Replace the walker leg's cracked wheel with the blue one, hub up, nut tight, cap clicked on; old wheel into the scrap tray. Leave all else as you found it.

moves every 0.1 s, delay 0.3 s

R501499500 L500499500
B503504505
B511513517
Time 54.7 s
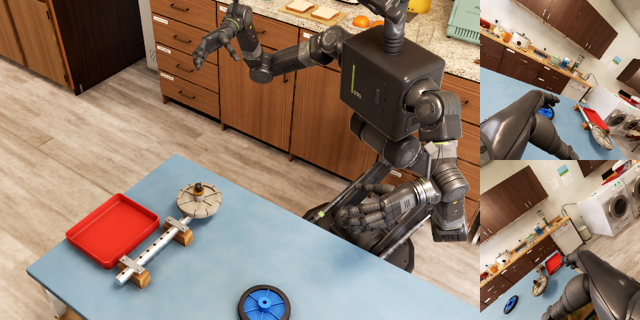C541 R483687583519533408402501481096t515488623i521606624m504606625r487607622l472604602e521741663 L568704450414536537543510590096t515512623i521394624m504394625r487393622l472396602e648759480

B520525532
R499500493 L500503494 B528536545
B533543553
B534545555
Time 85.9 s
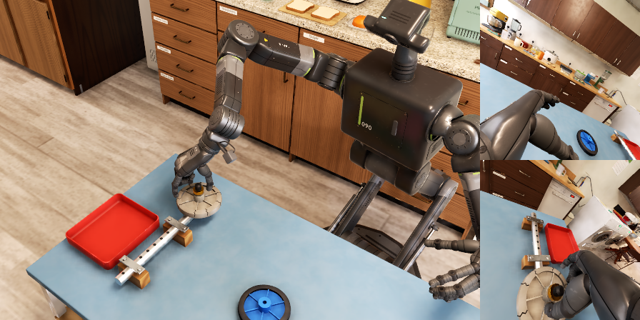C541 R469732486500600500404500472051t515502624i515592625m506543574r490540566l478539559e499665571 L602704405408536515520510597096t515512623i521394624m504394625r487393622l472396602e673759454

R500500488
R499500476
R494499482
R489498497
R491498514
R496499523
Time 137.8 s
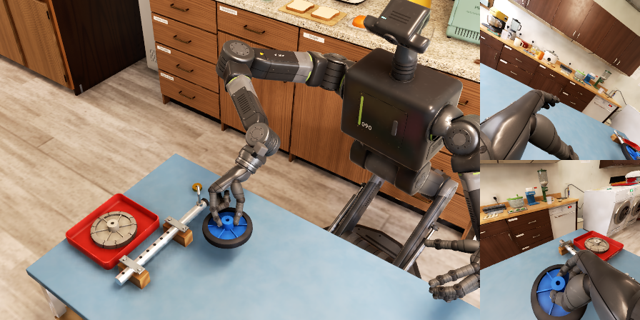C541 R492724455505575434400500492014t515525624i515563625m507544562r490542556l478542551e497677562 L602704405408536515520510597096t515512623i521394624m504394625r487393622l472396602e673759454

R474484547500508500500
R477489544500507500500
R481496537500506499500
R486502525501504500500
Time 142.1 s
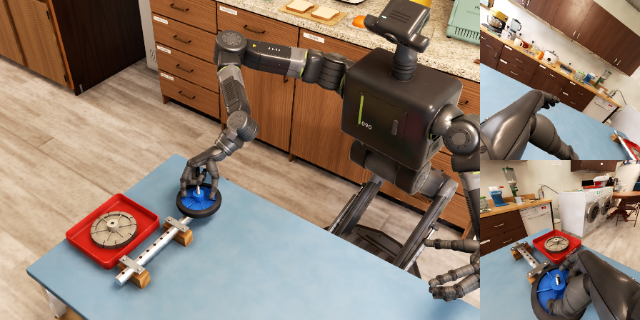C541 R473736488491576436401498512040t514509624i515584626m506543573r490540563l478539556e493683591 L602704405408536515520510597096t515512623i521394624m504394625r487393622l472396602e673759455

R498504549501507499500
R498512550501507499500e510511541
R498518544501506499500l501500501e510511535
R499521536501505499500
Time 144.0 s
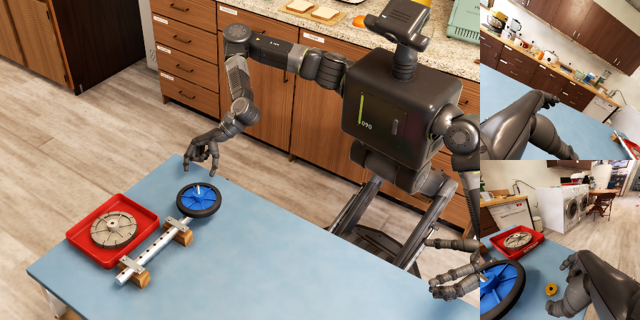C541 R471745521482579441404501529044t515506624i515587626m506543574r490540566l479539560e498690618 L602704405408536515520510597096t515512623i521394624m504394625r487393622l472396602e673759455

R498520491t500505500
R497522490t500504500i500497500
R498518491t500504500i500496500
R498512494
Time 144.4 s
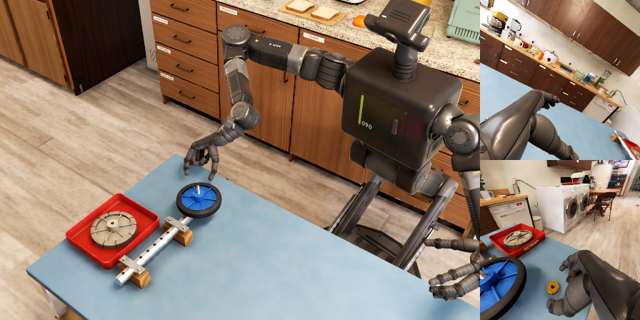C541 R470749519483579441404501529039t515510624i515585626m506543574r490540566l479539560e497691616 L602704405408536515520510597096t515512623i521394624m504394625r487393622l472396602e673759455

R499506498t500503500i500496500
Rt500503500i500495500
R501499501t500503500i500495500
Rt500504500i500494500
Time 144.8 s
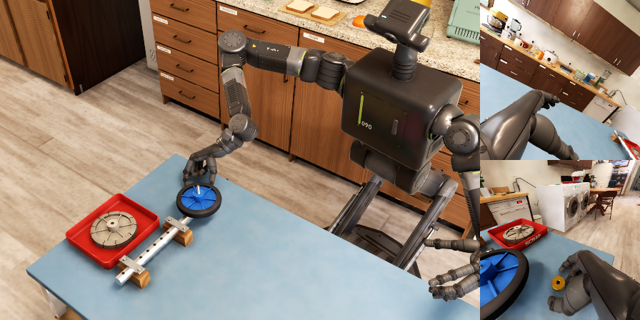C541 R469756515483579441404501529033t515514624i515581626m506543574r490540566l479539560e495693610 L602704405408536515520510597096t515512623i521394624m504394625r487393622l472396602e673759455

Rt500504500i500494499
Ri500494499
Rt500504500i500494500
Rt500504500
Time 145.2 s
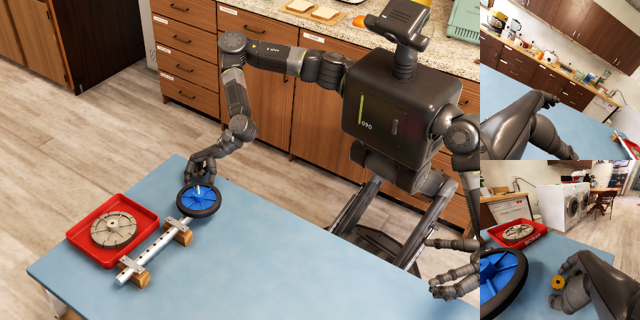C541 R469756515483579441404501529026t515518624i515575626m506543574r490540566l479539560e495693610 L602704405408536515520510597096t515512623i521394624m504394625r487393622l472396602e673759455

Rt500504500i500496500
Rt500504500i500494500
Rt500504500i500494500
Rt500504500i500495500
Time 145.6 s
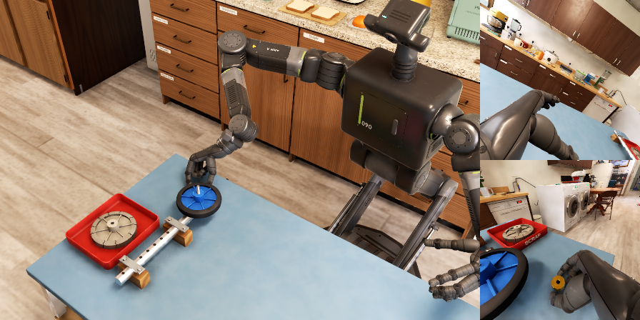C541 R469756515482579441404501529019t515522624i515569626m506543574r490540566l479539560e495693610 L602704405408536515520510597096t515512623i521394624m504394625r487393622l472396602e673759455

Ri500496499
Rt501509498i501490497m500500498r500500498l500500498
R500498500t502516496i503484495m500500497r500500497
R500489500t502517495i503483494m500500497l501500497
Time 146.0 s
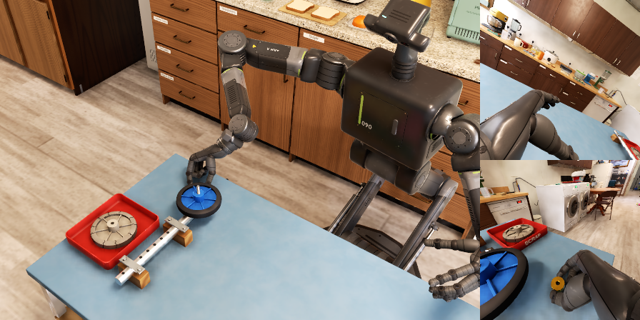C541 R469756515482579441404501529015t515525625i515566626m506543574r490540566l479539560e495693610 L602704405408536515520510597096t515512623i521394624m504394625r487393622l472396602e673759455

R500477499500498500500t502518495i503482494m500500497r500500497l501500497e503491505
R501465496500496500500m500500497r500500497e504486506 Le500500499
R501457492499496500500m500500497l500500498e503485504
R502454487500496500500m500500497r500500497l500500498e502485499
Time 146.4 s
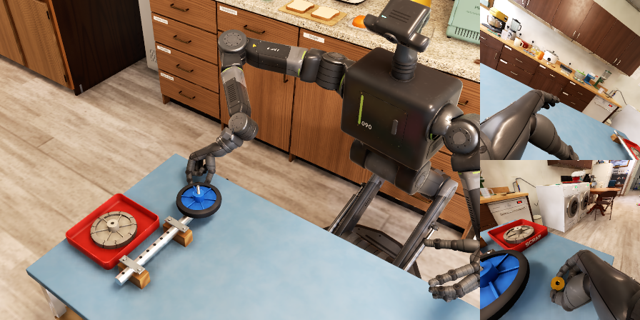C541 R469753515483579441404501529013t515526624i516564625m506543571r490540563l479539557e495693610 L602704405408536515520510597096t515512623i521394624m504394625r487393622l472396602e673759455

R502451480500495500500e501480492
R503456474500495500500m500500497r500501497l500501498
R504461469500495500500
R504466464500495500500m500500497r500501498l500501498
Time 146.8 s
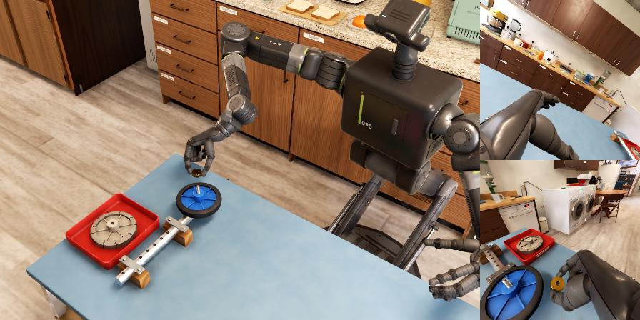C541 R470735511487579440403501523013t515526624i516564625m506543567r490540560l479539554e496686612 L602703405408536515520510597096t515512623i521394624m504394625r487393622l472396602e673758455

R505478463500495500500
R505492468500496500500m500501498r499501498l500501499
R503504477500497500500
R502511488
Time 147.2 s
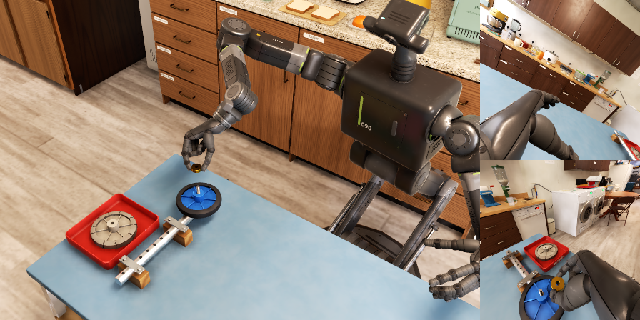C541 R472720497491579439401501516013t515526624i516564625m506543564r490541558l479540552e496678602 L602704405408536515520510597096t515512623i521394624m504394625r487393622l472396602e673759454

R501511497
R501507502m500501500r500502499l500501499
hold
R500499501
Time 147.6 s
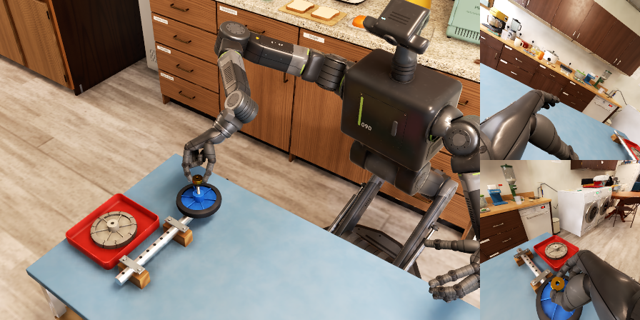C541 R473722488494579439401501512014t515526624i516564625m506544563r490542556l478541551e494677593 L602704405408536515520510597096t515512623i521394624m504394625r487393622l472396602e673759454

hold
hold
hold
hold
hold
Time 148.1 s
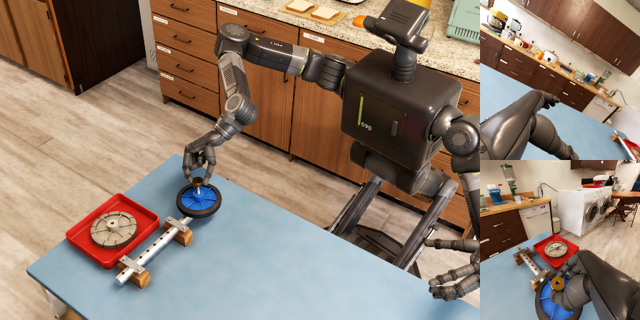C541 R473724488494579439401501512014t515526624i516564625m506545563r490543555l478542551e494678592 L602704405408536515520510597096t515512623i521394624m504394625r487393622l472396602e673759454

R501498502
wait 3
R500501501
R500503500
R500503500
R500502501
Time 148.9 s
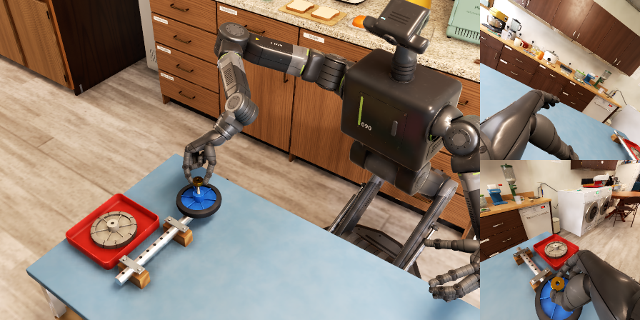C541 R473724488494579439401501512014t515526624i516564625m506545563r490543555l478542551e494678593 L602704405408536515520510597096t515512623i521394624m504394625r487393622l472396602e673759454

R500504501e500499500
R501506501e500498501
R501506501
R501507501
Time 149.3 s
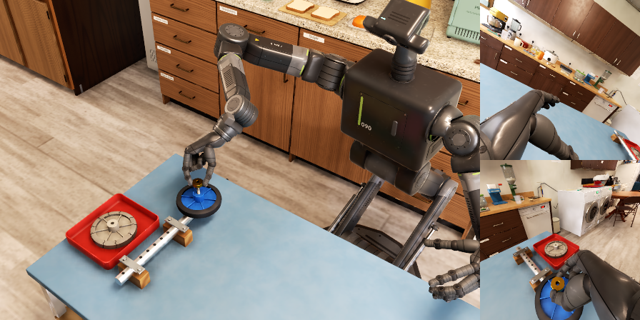C541 R473725488493579439401501512014t515526624i516564625m506545563r490543555l478542551e494678592 L602704405408536515520510597096t515512623i521394624m504394625r487393622l472396602e673759454

R500507501
R500507501
R500504501
hold
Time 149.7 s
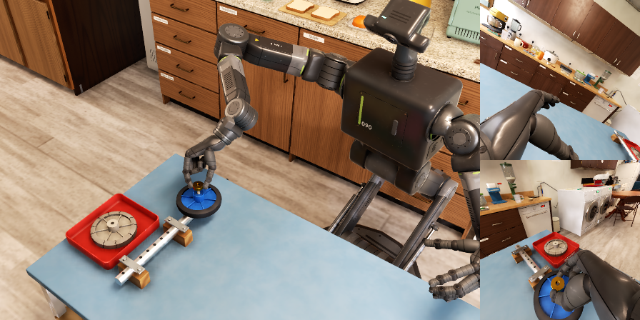C541 R473728488493579439401501512014t515526624i516564625m506545563r490543555l478542551e494678592 L602704405408536515520510597096t515512623i521394624m504394625r487393622l472396602e673759454

hold
R501499501t501514497i501487497
R501500501t500505499i500496499
Rt500499500i500501500
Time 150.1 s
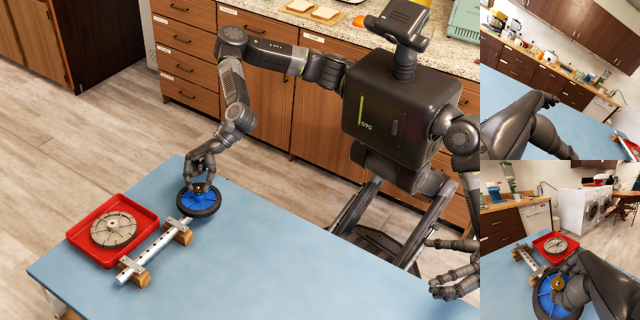C541 R473731488494579439401501512014t515526624i516564625m506545563r490543555l478542551e494679592 L602704405408536515520510597096t515512623i521394624m504394625r487393622l472396602e673759454

hold
Rt500498500i501501500
Rt500498500i500502500
R500499501t500494500i500507500m500499502r500499501l500499501
Rt500490500i500512500m500499505r500499502l501497503
Rt500485500i500516500m500500506r500498506l500499504
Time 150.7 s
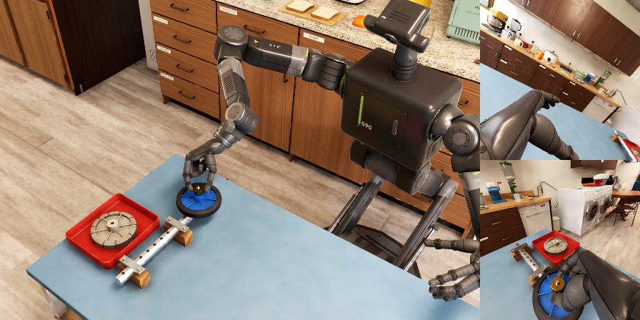C541 R473731488493579439401501512018t515523624i516567626m506545563r490543555l478542551e494679591 L602704405408536515520510597096t515512623i521394624m504394625r487393622l472396602e673759454

Rt500483500i500518500m500500506r500499504l501498506
Rt500488500m500500506r500498507
R500499501501499500500m500499505r500499505l500500503
R500498500504497501500r500499504l500500502
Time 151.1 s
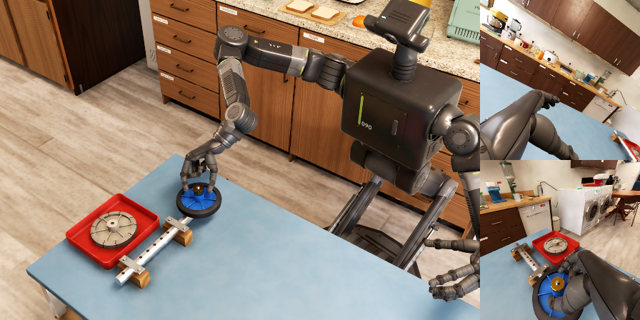C541 R473731488494579439401501512036t515512625i516581626m506545568r490542559l478540554e494680591 L602704405408536515520510597096t515512623i521394624m504394625r487393622l472396602e673759454

R500497499507495501500r500500502l500500502
R500497499511493501500i500501500
R499498499514492501500l501500501
R499497498516491502500
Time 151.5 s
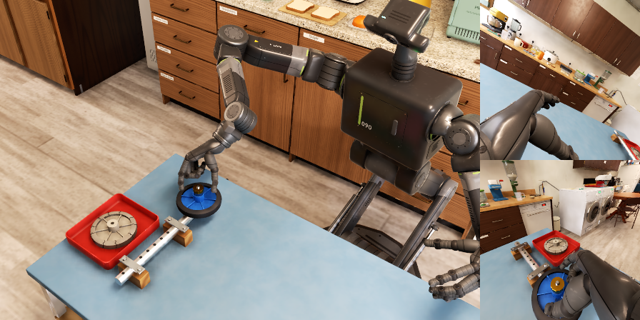C541 R473731488495581442400500509050t515502625i515590626m506544574r490540565l478540558e494679591 L602704405408536515520510597096t515512623i521394624m504394625r487393622l472396602e673759454

R499497497516491502500
R498497497516491501500
R497498498516491501500
R497499497516490502500
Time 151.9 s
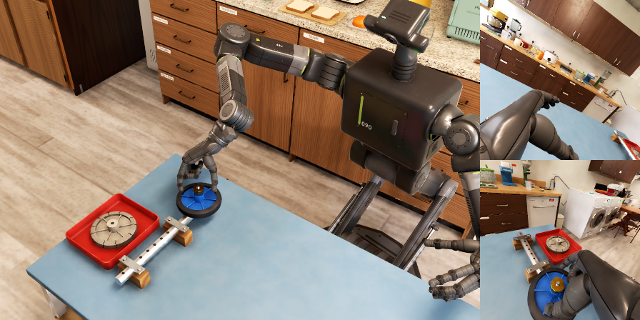C541 R472730487499592460400497497050t515502625i515591626m506544574r490540566l479539559e494675587 L602704405408536515520510597096t515512623i521394624m504394625r487393622l472396602e673759454

R496499497515491502500
R496499497514492501500
R496499498512493501500
R497500499509494501500
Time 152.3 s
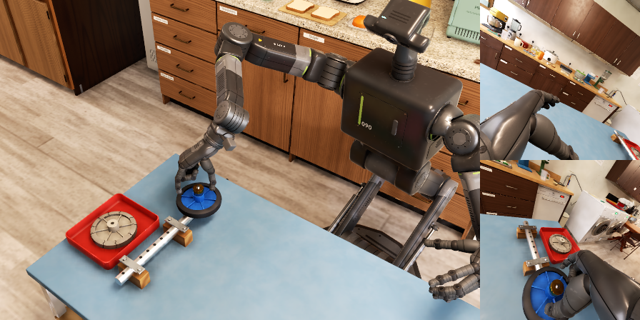C541 R471731487501598482402498482050t515502625i515591626m506544574r490540566l479539559e496671580 L602704405408536515520510597096t515512623i521394624m504394625r487393622l472396602e673759454

R498500500506496501500
hold
R500499501
hold
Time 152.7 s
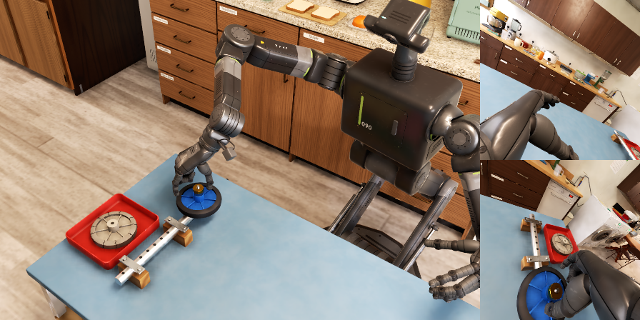C541 R469731486501600498404500473050t515502625i515591626m506544574r490540566l479539559e497670573 L602704405408536515520510597096t515512623i521394624m504394625r487393622l472396602e673759454

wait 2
R493499491
R486499483
R481500484
R479499492
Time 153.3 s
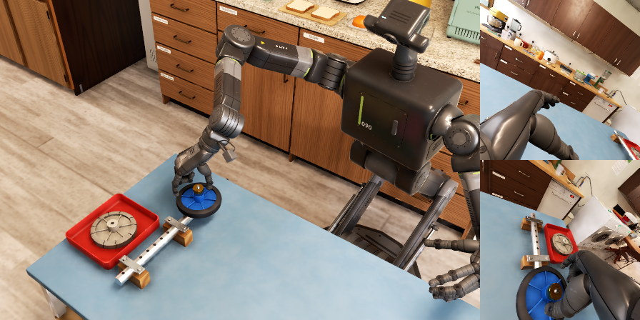C541 R469731486500600500404500472050t515502625i515591626m506544574r490540566l479539559e497670572 L602704405408536515520510597096t515512623i521394624m504394625r487393622l472396602e673759454

R479499504t498505500
R482499513t497504500e498500507
R492499520t495503500
R503499523t493501500
